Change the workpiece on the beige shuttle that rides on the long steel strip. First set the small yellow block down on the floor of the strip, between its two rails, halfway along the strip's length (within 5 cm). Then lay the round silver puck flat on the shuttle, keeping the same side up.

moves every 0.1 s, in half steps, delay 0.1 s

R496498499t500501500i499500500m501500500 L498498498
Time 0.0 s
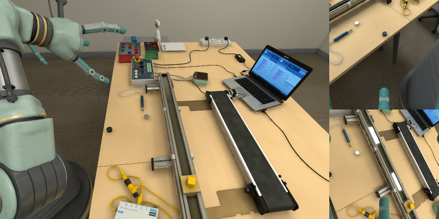C543 R458556367550555567580502439142t500418647i571541647m429541647e446572281 L367591435575548454471462412142t500582647i571459647m429459647e272610471

R500498500t500509500i492496500m508496500
R505502503498500502500t500512500i490494500m510494500
R513504508499502504500t500511500i491494500m509494500
R520508513497504506500t500508499i491495499m509495499
R527512516497504508500t500506500i491495500m509495500
R531516518497506510500t500505500i491495500m509495500
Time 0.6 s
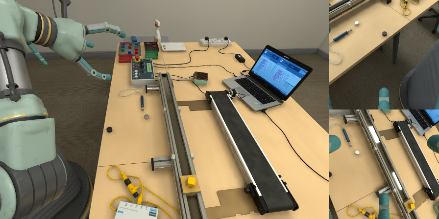C543 R460557368549557566579503439118t500433647i558533647m442533647e446570280 L367591435575548454471462412142t500582647i571459647m429459647e272610471

R533520518495506511500t500506500i490494500m510494500
R537522517495506509500t500507500i490494500m510494500
R536522515495506509500t500508500i490494500m510494500
R536524513495506509500t500508500i490494500m510494500 L496498501
R536524511495508509500t500508500i490494500m510494500
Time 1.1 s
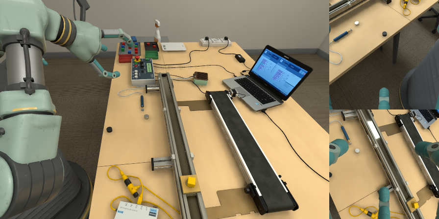C543 R467562372547562562576506436089t500442647i544525647m456525647e446566280 L367591435575548454471462412142t500582647i571459647m429459647e272610471

R534526509495508507500t500508500i490494500m510494500
R527520506497506506500t500508500i489494500m511494500
Rt500511500i495497500m505497500
Rt500512500i495497500m505497500
Rt500512500i497498500m503498500
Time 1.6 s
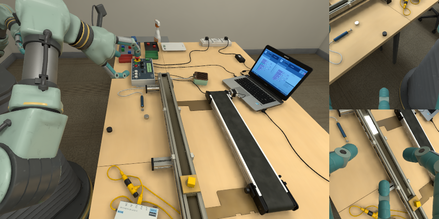C543 R473566374547566559573508433061t500456647i531518647m469518647e446564280 L367591435575548454471462412142t500582647i571459647m429459647e271610471

Rt500501499i497498499m503498499
Rt500507498i487493496m513493496
Rt500505500i499500500m501500500
Rt500508499i492496498m507496498
Rt500514496i487492494m513492494
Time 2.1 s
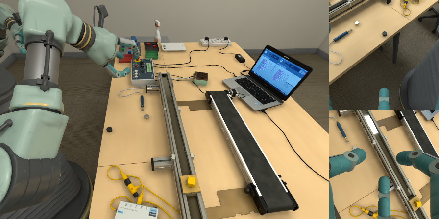C543 R473566374547566559573508433042t500467646i523514645m477514645e446564280 L367591435575548454471462412142t500582647i571459647m429459647e271610471

R494494499t500500501i504502501m496502501
hold
Rt500493503
hold
hold
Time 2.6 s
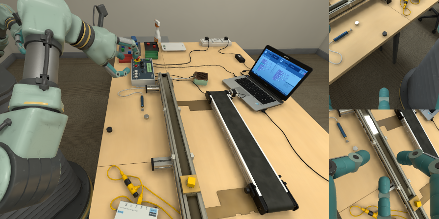C543 R473566374547566559573508433046t500469647i526515646m474515646e446564280 L367591435575548454471462412142t500582647i571459647m429459647e271610471

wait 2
R498498498
R502500498500502500500
R508506499498504500500
R516514500496506503500
R524522501497506505500e503496504
R534530499495508507500e502494502
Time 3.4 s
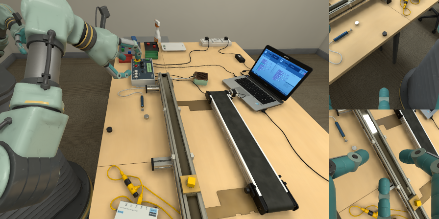C543 R475568374547568557572508431047t500468647i527516646m473516646e446563280 L367591435575548454471462412142t500582647i571459647m429459647e271610471

R542538498495510507500e503496504
R551548493491514509500e505492503
R557558488489516510500e505492505
R564566483489520510500e505494503
R569576474487522508500e502490500
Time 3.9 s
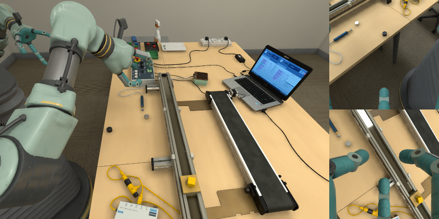C543 R485577373547573549565508425047t500468647i527516647m473516646e447562281 L367591435575548454471462412142t500582647i571459647m429459647e271610471

R574584465485522508500e502490498
R576590453483524506500e502492498
R577596443481524507500e499494496
R577598431480526505500
R575600419478526503500
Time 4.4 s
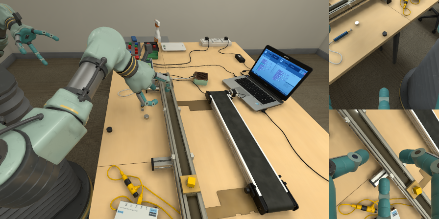C543 R500595365550580534553502415047t500468647i527516647m473516646e447560280 L367591435575548454471462412142t500582647i571459647m429459647e271610471

R572600409478526501500
R565598400476526501500e497498494
R558594393476526501500e497498496
R551588388476524499500e495510495 Le506504503
R545580387478522499500
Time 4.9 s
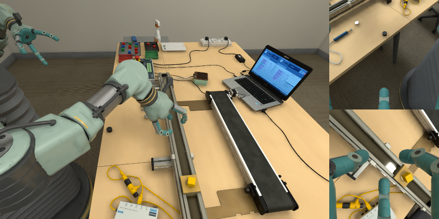C543 R513614348552584513538490408047t500468647i527516647m473516646e446558279 L367592435575548454471462412142t500582647i571459647m429459647e271611471

R541570387478520499500
R536570384478520499500
R529562391480518499500
R519548408482514499500e495508495 Le502498500
R514536425486510498500
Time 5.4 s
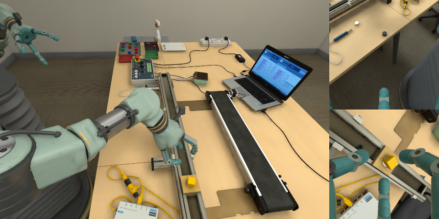C543 R521626328554584496528478406047t500468647i527516647m473516646e445558278 L367591435575548454471462412142t500582647i571459647m429459647e272610471

R508526442488508498500
R504518459
R502510473
R500502486498502500500
hold
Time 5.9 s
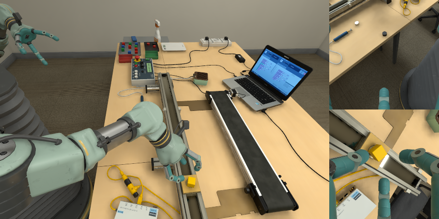C543 R522630320554583490524473407047t500468647i527516647m473516646e444558277 L367591435575548454471462412142t500582647i571459647m429459647e271610471

hold
hold
R498498500
R508510497
R519524493
R529542490
